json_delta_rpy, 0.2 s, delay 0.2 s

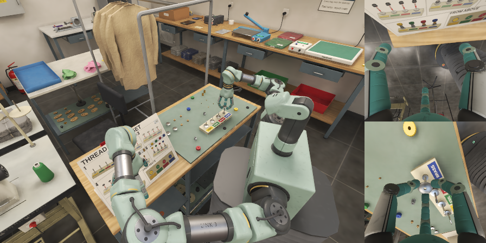R 300 -539 898, 0 0 -100, -9 100 0, 27, tips 0 -21 147, 19 11 146, -18 11 146. L 517 213 1006, 0 0 -100, 0 -100 0, 142, tips 0 82 147, 71 -41 147, -71 -41 147. Base. Camera 181 517 1664, 29 -70 -66, -93 -36 -3

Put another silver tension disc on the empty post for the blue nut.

{"right": {"position": {"x": 0.1, "y": -0.1, "z": -3.0}, "grip": 0.08}}
